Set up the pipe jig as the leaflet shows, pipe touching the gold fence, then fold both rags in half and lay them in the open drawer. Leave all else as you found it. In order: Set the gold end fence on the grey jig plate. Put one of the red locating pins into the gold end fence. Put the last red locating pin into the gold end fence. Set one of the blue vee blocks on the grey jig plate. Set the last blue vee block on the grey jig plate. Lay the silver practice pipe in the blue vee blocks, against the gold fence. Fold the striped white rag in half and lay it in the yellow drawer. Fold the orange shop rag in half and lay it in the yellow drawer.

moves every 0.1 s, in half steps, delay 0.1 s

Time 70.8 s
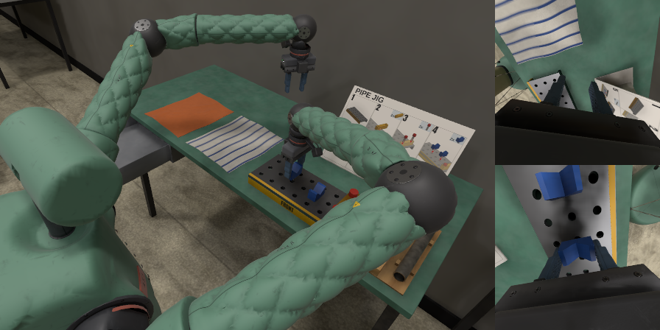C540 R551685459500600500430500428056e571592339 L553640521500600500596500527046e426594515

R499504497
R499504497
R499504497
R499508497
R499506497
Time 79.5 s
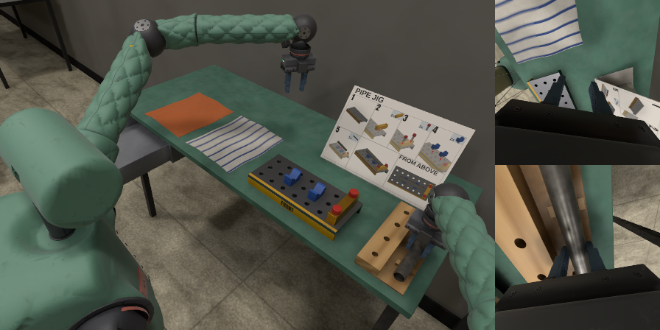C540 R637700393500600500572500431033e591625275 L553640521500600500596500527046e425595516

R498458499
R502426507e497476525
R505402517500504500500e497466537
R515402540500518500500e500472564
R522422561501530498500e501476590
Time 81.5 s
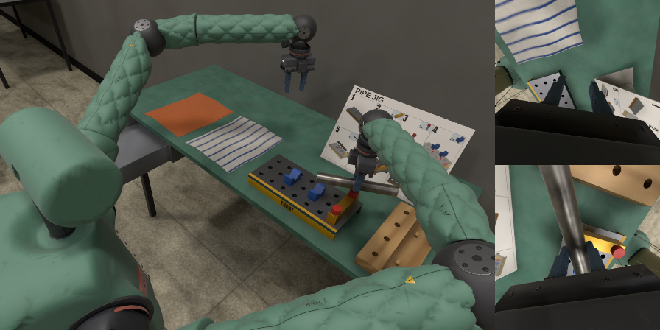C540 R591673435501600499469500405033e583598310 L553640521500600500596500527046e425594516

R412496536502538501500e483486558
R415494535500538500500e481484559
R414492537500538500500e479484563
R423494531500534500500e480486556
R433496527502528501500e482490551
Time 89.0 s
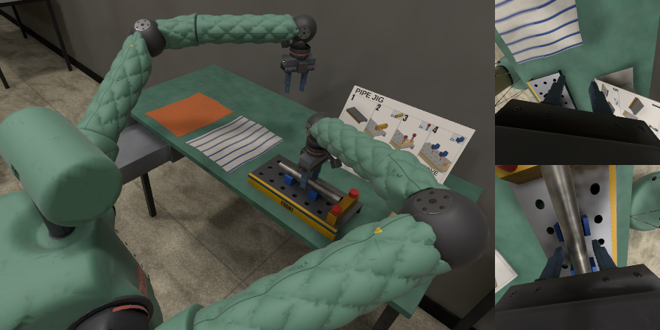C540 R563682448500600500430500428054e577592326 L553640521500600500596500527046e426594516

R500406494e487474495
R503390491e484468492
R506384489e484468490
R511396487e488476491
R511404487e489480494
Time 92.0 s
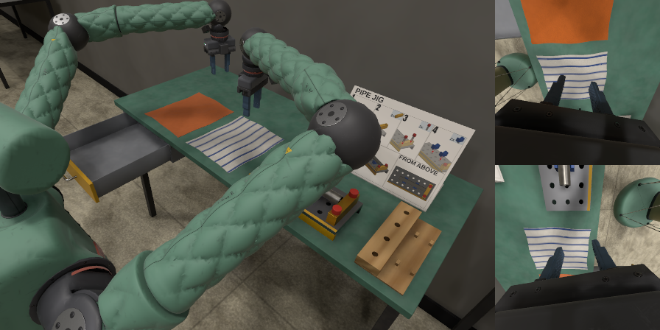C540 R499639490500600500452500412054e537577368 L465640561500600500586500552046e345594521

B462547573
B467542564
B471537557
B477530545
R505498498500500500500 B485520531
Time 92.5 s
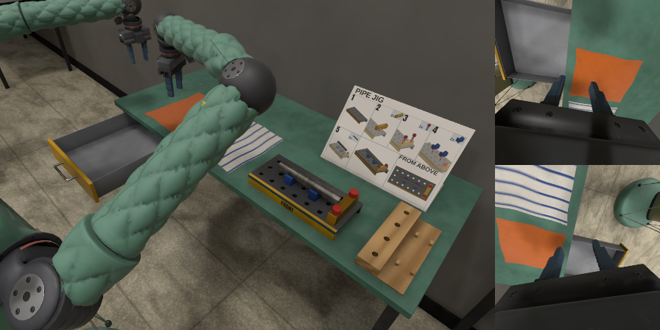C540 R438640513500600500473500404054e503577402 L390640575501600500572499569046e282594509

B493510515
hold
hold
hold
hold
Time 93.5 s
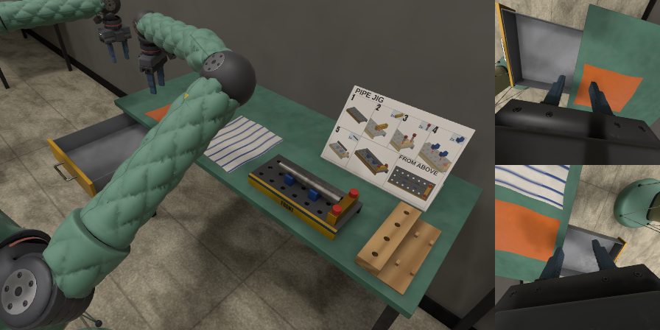C540 R431640515500600500476500403054e497577406 L381640575500600500570500571046e274594507

hold
R506500496500494500500 L504500495
R515506495500486500500 L513504492
R529514496500478500500 L527508491
R539520497500470500500 L536512488
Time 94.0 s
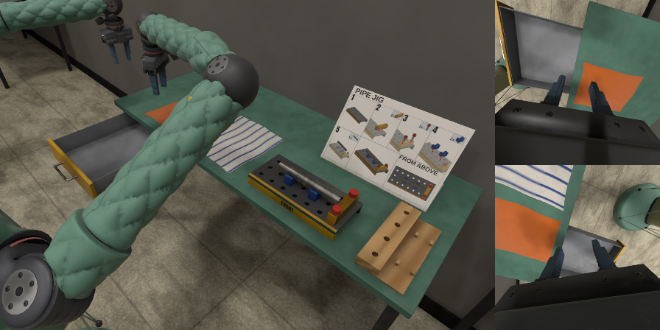C540 R435642515500600500487500401054e500580406 L385642575500600500570500571046e276595508

R546522496500464500500 L546518485
R547522494500462500500e526538503 L552522485e551508517
R544522495500460500500e525538503 L557524483e558506517
R544522495500460500497e526540503 L558524481e560510516
R544522495500462500500e526542505 L558524481e562514518
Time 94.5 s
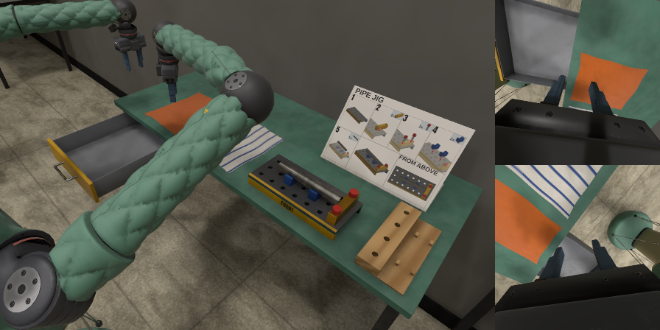C540 R446648515500600500519500402051e508587403 L397648571500600500570500571046e285595510

R546524496500462500500e526542503 L560526481e564514517
R546522496500462500500e525540503 L560526481e565514515
R546524496500462500500e523542502 L560526481
R546522496502462501500e523540502 L560524481
R546522496502462501500 L560524481
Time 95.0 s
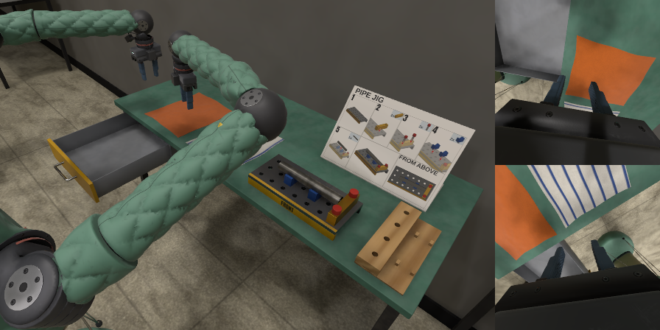C540 R460655514499600500555500416051e515596400 L415656567500600500570500571046e297596512

R544522495500462500500 L562526482
R546522496501462498500 L559526483
R544522495501462498500 L559526483
R546524496500462500500 L557526483e572520507
R544522495500462500500e515534501 L558526481e573518505
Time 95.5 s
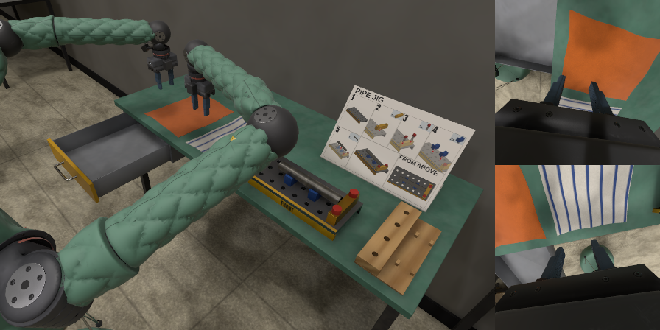C540 R472662514500600500580500440051e522604397 L430664563500600500570500571046e311599514

R544524495500460500500e512532502 L560524481e573522505
R544522495500462500500 L557526483e575526506
R546524497500462500497 L557528483
R546522497501462498500 L559526483
R544522497501462498500 L557526483
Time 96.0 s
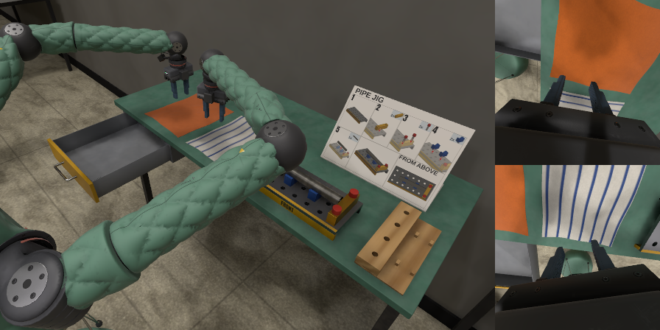C540 R484669513500600500596500471048e526610394 L446672559500600500570500571046e325602514

R544522497500462500500 L557526483
R544522497500462500500e509532503 L557526484e576530496
R542522496500462500500e508528503 L557526484
R542520496500462500500e507528505 L557526483
R543522499500460500500 L557526483
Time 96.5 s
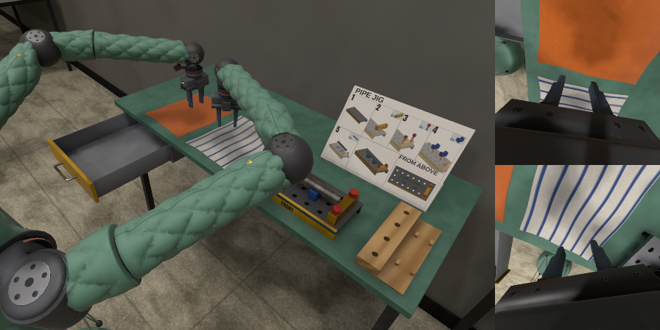C540 R496676512499600500600501506048e530616390 L462679555500600500570500571046e341606513

R541522498501462498500 L557526484
R541522498501462498500 L555526484
R541522498500462500497 L555524484
R544522497500462500500e504528506 L555528484e578542484
R544522497501462498500e504528508 L550534484500502500500
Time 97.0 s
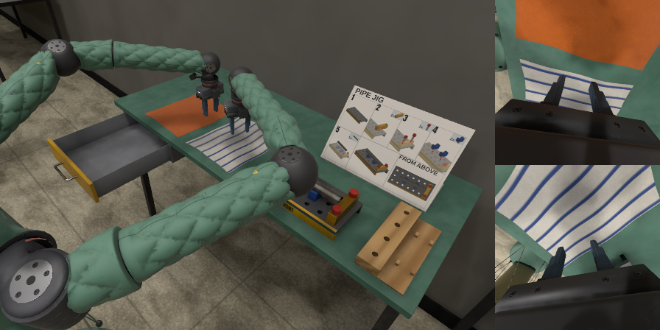C540 R508682512500600500591500541045e533623387 L478688551500600500570500571046e356613510

R542522496501462498500e503528510 L538536490
R539522497500462500500e502530511 L522544493
R537524498500462500500e501526509 L508546496
R530528498500464500500 L500538500
R524546498501474498500 L498530499
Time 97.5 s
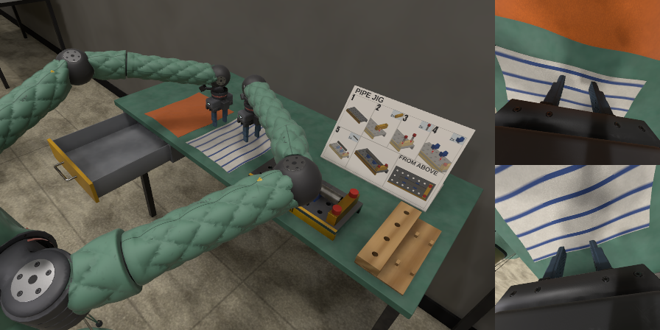C540 R518690512500600500573500569045e535627386 L482699550500600500571500571046e363619509

R517560500 L497522497
R509558499500496500500 L496516499
R501542498 L498510499
R496526499 L498504499
R496510499e493510519 L496500499
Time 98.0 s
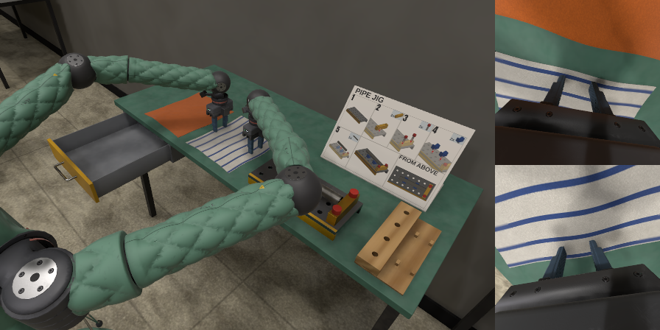C540 R520703512500600500570500571045e537634386 L483703549500600500571500571046e363622510

R496500499
L496498499
hold
hold
hold
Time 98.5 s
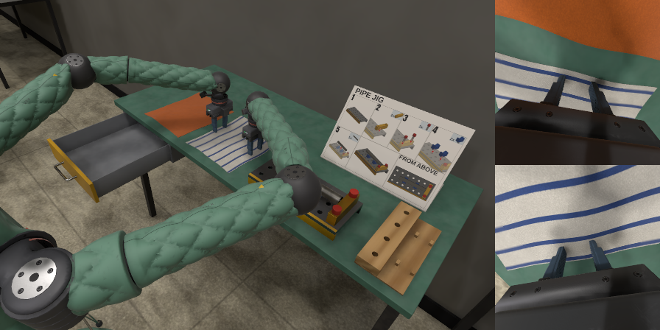C540 R520703512500600500570500571045e536634386 L483703549500600500571500571046e363622510

hold
R496496499 L494496500
R494496500 L493496502
hold
R496496501
hold
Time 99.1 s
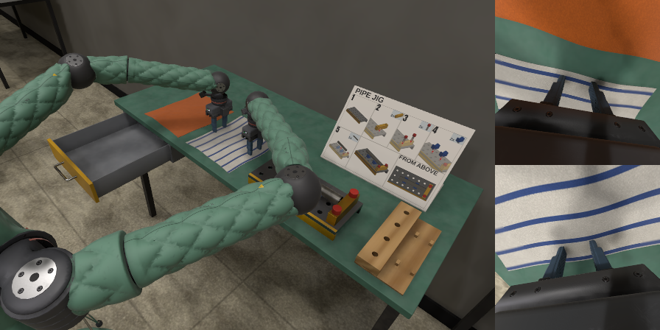C540 R520703512500600500570500571045e536634386 L482703550500600500571500571046e363622510

L496496499
L497498497
R500498494501502498500 L500500494
R503502491 L503502491
R505506491500502500500 L503506491501500498500
R502508494 L500508494
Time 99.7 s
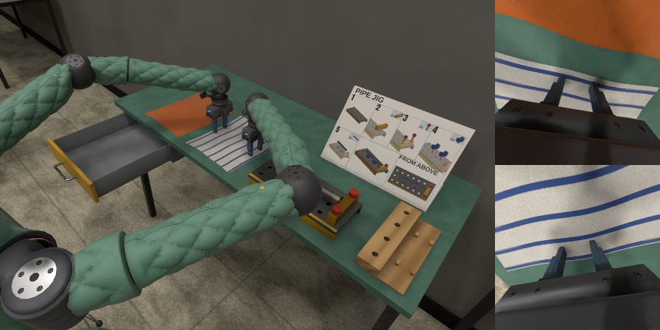C540 R520704511500600500571500570045e537634385 L483704549500600500571500571046e363623510

R501508496 L499508496
R501506496
L499506496
R501506496500500500490 L499506496498500499490
R499506496500500500490 L499504496498500499490
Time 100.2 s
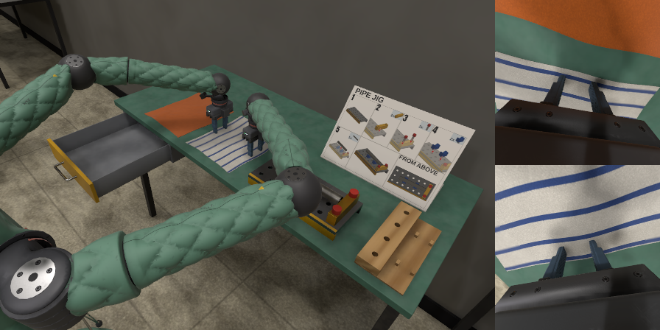C540 R521704511500600501571500570043e537635385 L483704548500600500571500570036e364623510

R501504496501500498490 L499504497500500500490
R501504498501500498490 L499504497501500498490
R501504498498500499490 L499502497501500498490
R498504499498500499490 L499502497498500499490
R498504499500500500490
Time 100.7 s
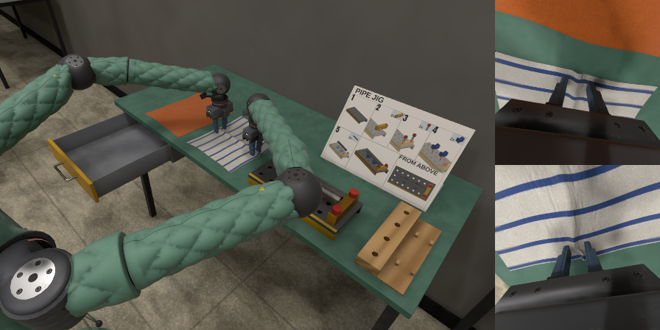C540 R521704510500600500572500570017e537635385 L483704548500600500571500571036e364623510

R499502497501500498491 L499504496
R499502497501500498491
R499504497500500500500 L497502497501500498490
L497502497501500498490
R498502499 L496502499500500500491
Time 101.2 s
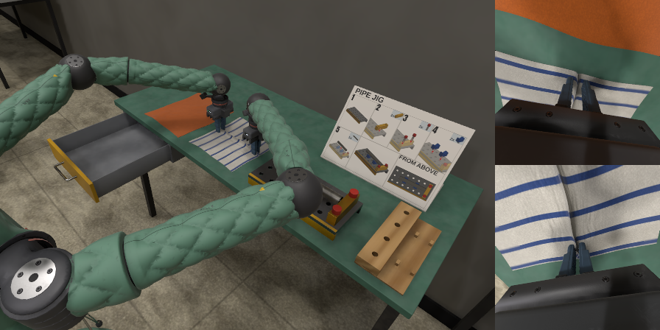C540 R521704510500600500572500570008e537635384 L483704548500600501571499571009e363623510

L498502499498500499491
L498504499
R498504499 L498504499500500500495
hold
L498502499
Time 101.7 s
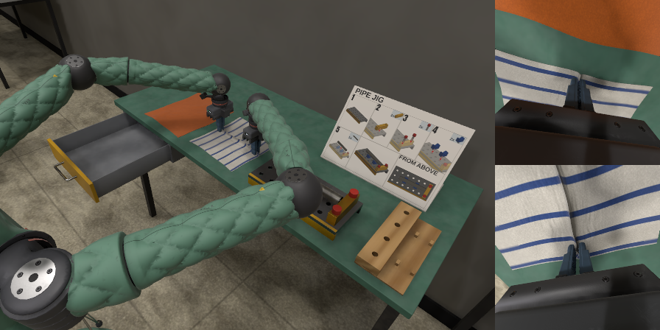C540 R521704510500600500572500570008e537635385 L483704548500600500571500571002e364623510

hold
hold
L496504499
R498502499
hold
L498502499
R498504499500500500495
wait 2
R498502499 L496504499
hold
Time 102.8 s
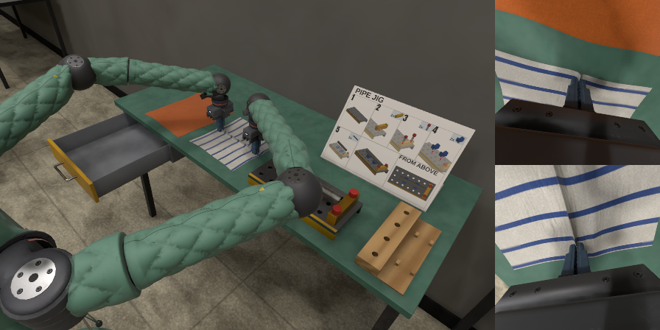C540 R521704510500600500571500570002e537635385 L483704548500600500571500571002e364623510

hold
hold
R498486499 L496486499
R498464499 L498464499
R497430497 L496428499
R495402496e490468511 L494402498e516474486
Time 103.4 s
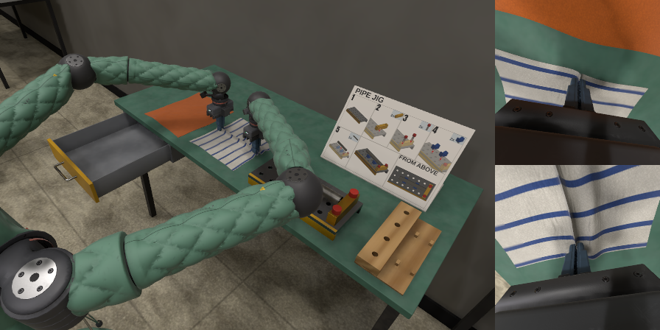C540 R521698511500600500572500570002e537632384 L484698548500600500571500570002e362620510

R492386497e486458516 L492386499e517468483
R489386500e482462521 L487386500e517470483
R473392505e479466529 L472392507e500470489
R453404513e474466537 L452404515e479472499
R424424521e470470549 L422424521e452476510
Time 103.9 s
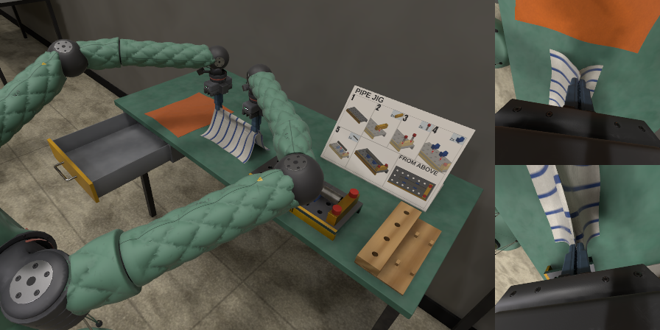C540 R517672511500600501571500570002e534620386 L480672549500600500571500571002e356606508

R403452527e467482556 L402452524e432486518
R392476527500498500500e466492560 L390478528500498500500e421496524
R388490527e464498564 L385492529e416502525
R390500528500498500500e463502565 L386500527e417508523
R390502528e458504568 L390500526e419510519
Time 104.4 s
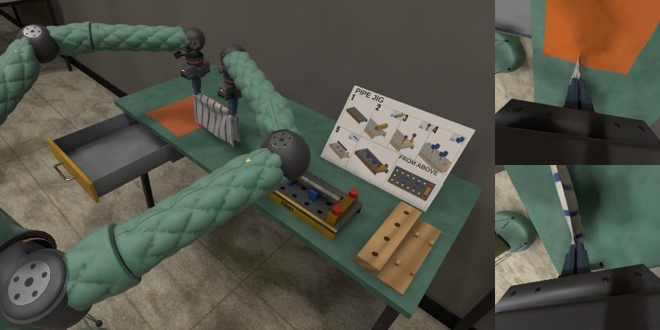C540 R492663518500600500571500571002e526614397 L454664556501600501570499571002e330601513

R390502528e456502569 L389500526e420512516
R388502527e451504571 L386502527499498502500e419516513
R387500529e448504573 L385500529e419516511
R390500528500498500500e446504572 L388500527e423516508
R390500528e442504571 L390500528e422518504
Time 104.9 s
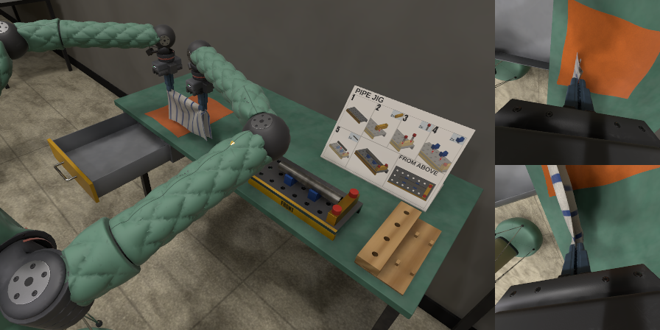C540 R460664527500600500570500571002e514612412 L421665565500600500570500572002e303601515

R392500527e441506570 L390500526500498500500e425520501
R390500526e436506570 L389500526e424520498
R392500527e435506568 L391498524e429520496
R393500525e431508567 L393500525e434520495
R396500524500498500500e429510566 L395498526e436524494
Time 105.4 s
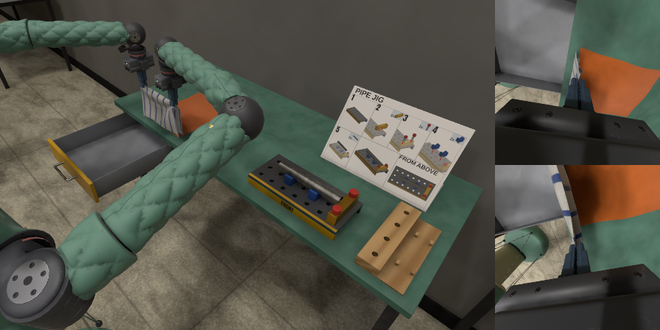C540 R431665535500600500570500571002e499610428 L392666572501600500569499572002e279604513

R404500523e431512560 L403498522e443524494
R419500519e437512551 L417500519e455522494
R444498514e452512538 L442500513500498500500e475518497
R461498507e464512528 L461498507
R478498503 L476494502
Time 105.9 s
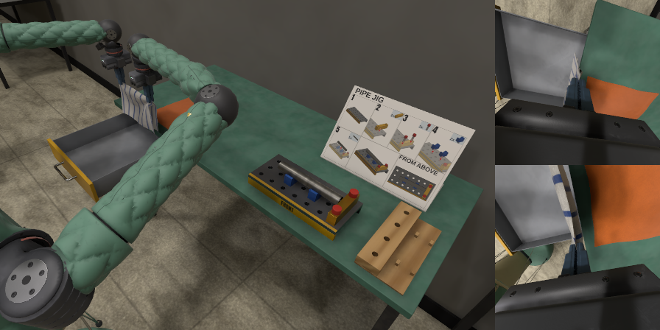C540 R412666541500600500569500572002e486610437 L373666577501600500569499573002e264607510

R485498501 L485494501
hold
hold
hold
hold
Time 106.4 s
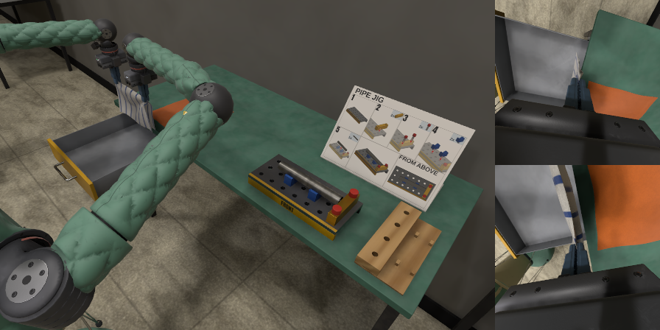C540 R409666541500600500569500572002e485610438 L371666578501600500569499573002e263607509

hold
hold
R504496495 L504496495
R506496494
hold
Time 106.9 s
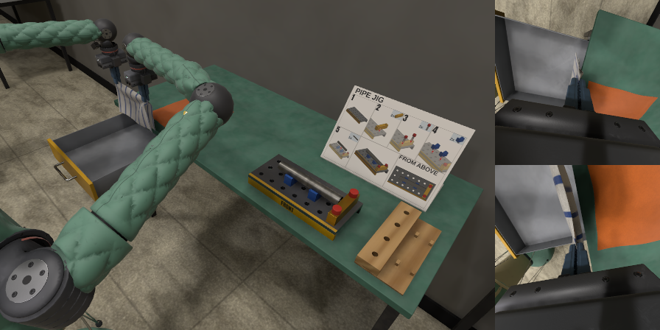C540 R410666541500600500569500572002e485610438 L371666578501600500569499573002e263607509

L501496496
hold
hold
hold
hold
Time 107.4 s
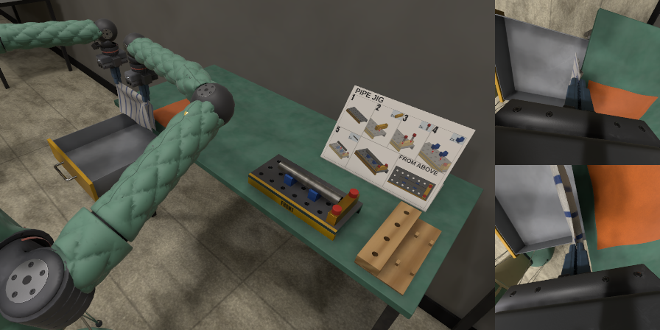C540 R410666541500600500569500572002e485610438 L371666578501600500569499573002e263607509

hold
hold
hold
hold
R501514496 L503512499
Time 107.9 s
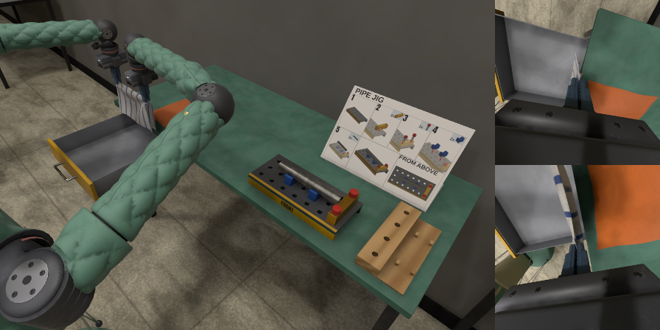C540 R410666541500600500569500572002e485610438 L371666578501600500569499573002e263607509

R503534497 L504532499499502502500
R506560500500502500500e499540515 L508558503
R508578503e498548518 L511576506502502501500
R509588505e497556520 L508588507
R507586505e498558518 L507588505
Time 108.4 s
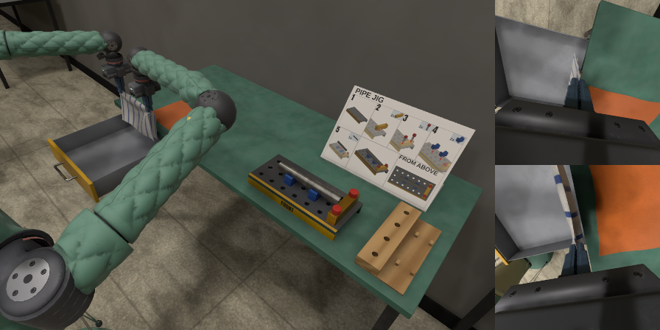C540 R412683542500600500570500571002e487618440 L373683579500600500570500572002e265613512

R503584499503500499500e496552518 L503582499501500498500
R497576490503500497500e494546517 L495574492503500497500
R483564477506500494500e493532512 L480564478507500492500
R470550466510500489500 L469550468512500490500
R461548456512500490500 L460548458512500490500e447532487
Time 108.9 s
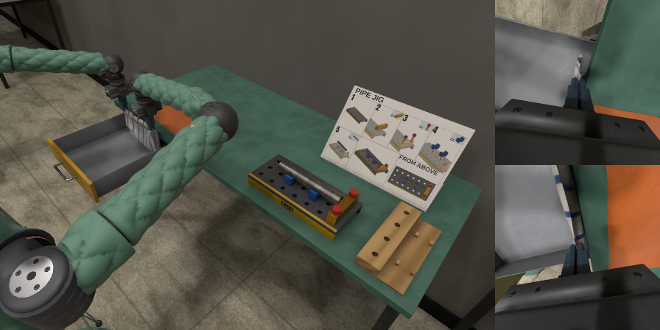C540 R408702539505600505570493571002e488625441 L370702576505600505570493572002e258621512

R459550455510500491500 L459550455510500491500e450532486
R463554457510500491500 L459554455510500491500e447534483
R463556457510500491500 L460554458510500491500e449536482
R461554456510500491500 L460554458510500491500
R459554453508500490500 L459552455510500491500
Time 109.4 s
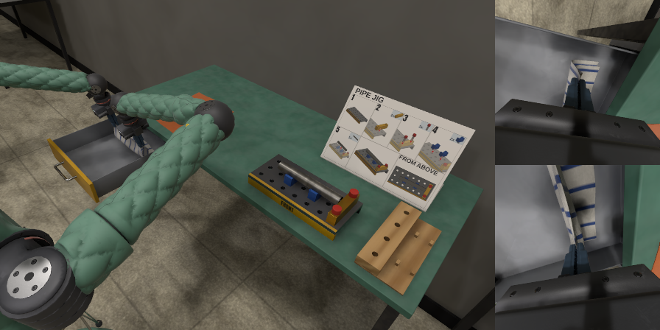C540 R398717528513598514569480570002e485626443 L359717565514598514569481570002e241629505

R459552455508500490500 L459552455510500491500e445558476
R461554456510500491500 L459552455510500491500e446564474
R465546462509500493500 L465546462507500492500e454546475
R472538466506500494500 L471536468506500494500
R483524477 L483524477
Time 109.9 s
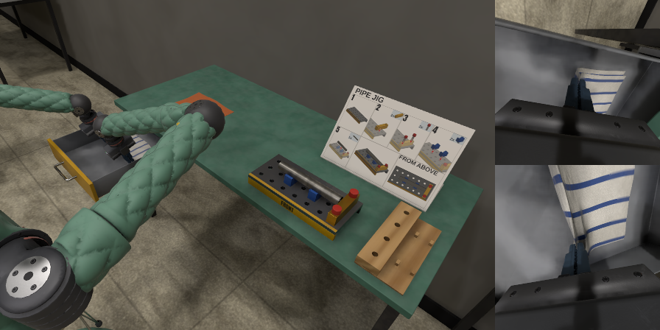C540 R388731518521595521567470568002e478629448 L349730555521595521567470568002e226641497

R492510487503500499517e483508511 L490512486503500499517
R498502493 L496504494
L497498497501500498500
L501496498
hold
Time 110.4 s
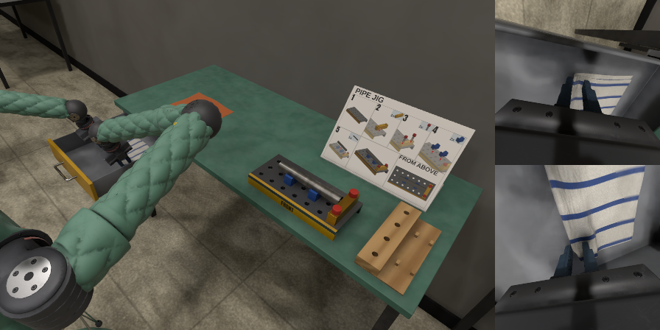C540 R386732516521595522567469568019e477628449 L348732554522595522566469568019e224642495

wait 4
R500498500
hold
hold
hold
R496480492 L496480492
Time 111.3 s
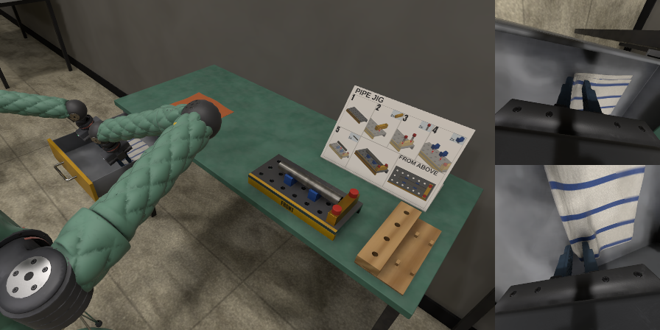C540 R386733517521595522567469568019e476628449 L348732554522595522566469568019e224642496

R493458489 L493458489499500502500
R491430488497500503500 L491430488496500505500
R493412489491502507500e509472488 L493408491492500510500
R496396494487502512500e517474483 L498394493486500514500e521462514
R499390497483500517500e521482482 L503388497483500517500e535452521
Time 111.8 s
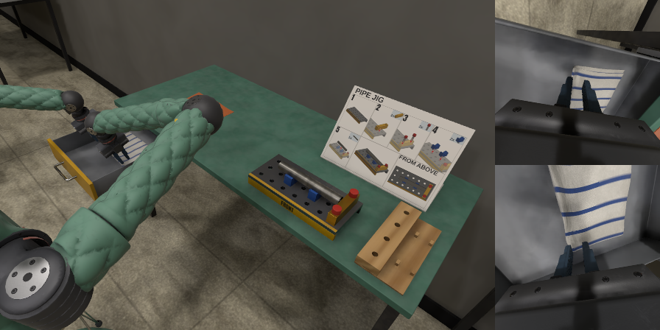C540 R384714514517597517568476569019e480620445 L346714552516597517568477570019e223637494

R504388499481500518500e526488482 L506384500481500518500e546446525
R509390503481500518503e521490484 L513386505480500520503
R530402517483500517500 L532402518483500517500
R552422532486500514506 L558424534487500512506
R577456545 L581456546493500508500
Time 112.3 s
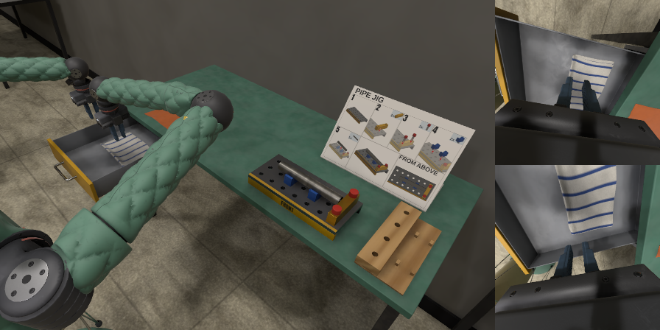C540 R391688518501600501570498571025e488617439 L353688556502600501570498572025e238623502

R590482552497500501503e520518490 L591484554497500503503e612474555
R597494556500502500500e520518492 L596496558e615482552
R595498556500502500503e514522497 L596500558502502501503e616490549
R597500556e511526500 L596500558e620498546
R597500554503500499503e508528503 L594502558503502499503e619504541
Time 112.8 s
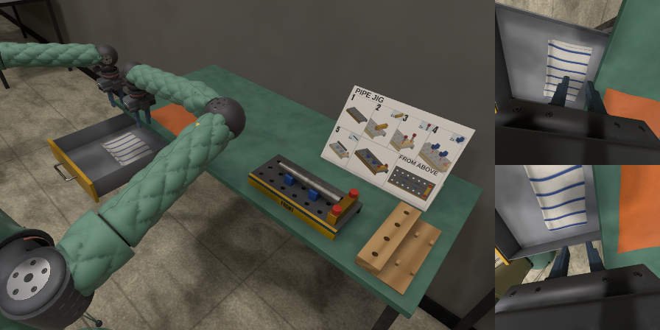C540 R413687532500600500571500571031e495620435 L375687570500600499570501571031e266617514

R595500556e504528506 L594500558e620512537
R593502555501502498504e497528509 L594502558502500501504e626514533
R595500556e493528514 L596502558e633518527
R597498556500502500503e489530517 L598502559503502499503e638524525
R597500556e484530520 L596500558503502499500e640530519
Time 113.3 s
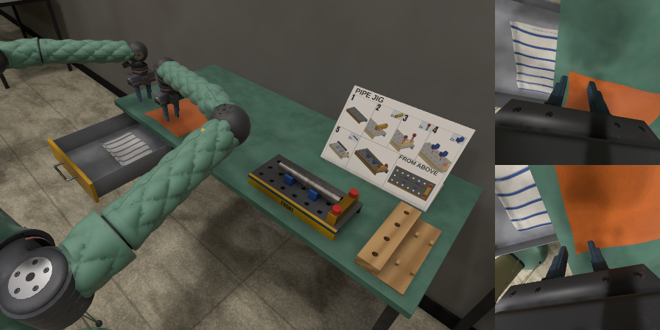C540 R438688548500600500572500570041e496624435 L401688586499600499571501571041e296619520

R595500556503500499503e478532524 L594502558502500501503e646536513
R595502556e472534530 L595502560e656542504
R588510551e464538534 L588510555503502499500e653550500
R565532538e467546533 L566532541503502499500e625558496
R539554523e475554529 L538556524e590564499
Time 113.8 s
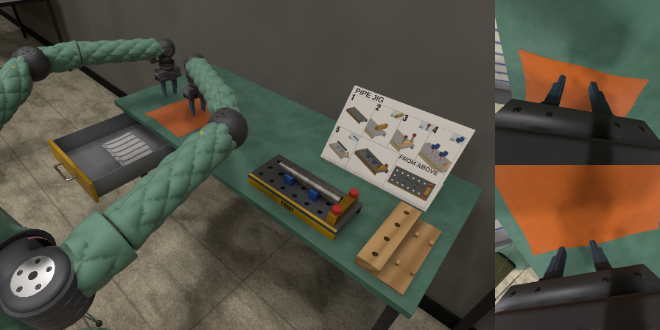C540 R463690563500600500572500570044e493630439 L425691601500600499572501570044e328626521

R514558507e480550525 L513558511e555558501
R502542501 L504544501e540548502
R499524496 L499524497
R499512496 L499510496
R501502496500502500500 L499502496
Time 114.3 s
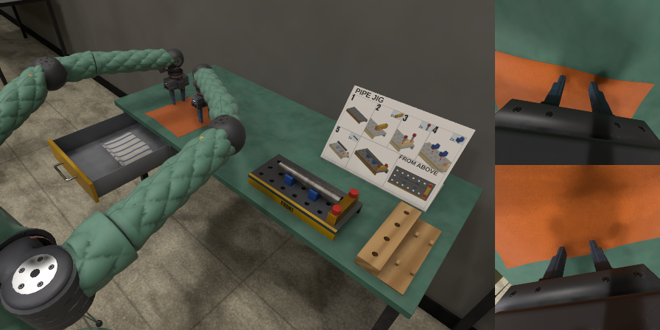C540 R466702565501600500572499570044e493635440 L429703604500600500572500570044e331631522

hold
hold
hold
hold
hold
L499496497
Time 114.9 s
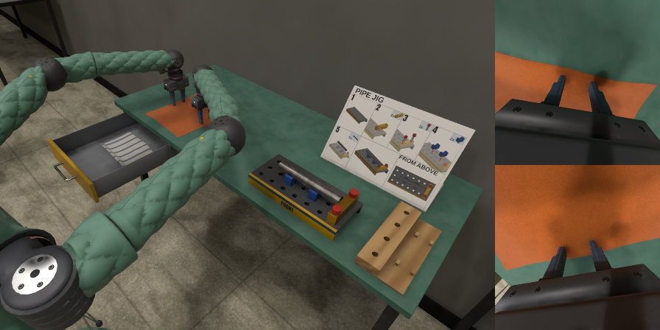C540 R466702565501600500572500569044e493636440 L429703604500600500572500570044e331632522

L497496497
hold
hold
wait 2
R498500495502498501500 L498498493500498500500
R496502494502496501500 L495500490
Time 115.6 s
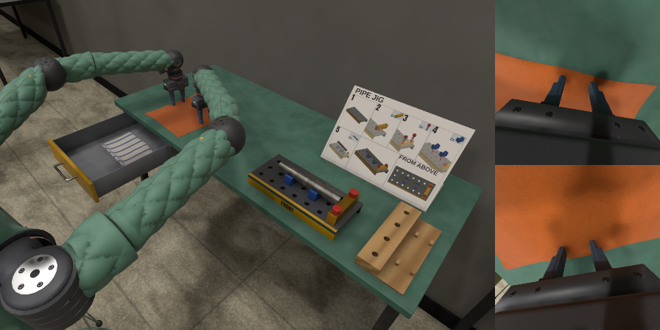C540 R466703564500600500572499569044e493636440 L428704603500600500571500570044e330632522

R495506496 L493504489
R495506496 L495506490
R498506495 L498508493
R499506496
L500506494
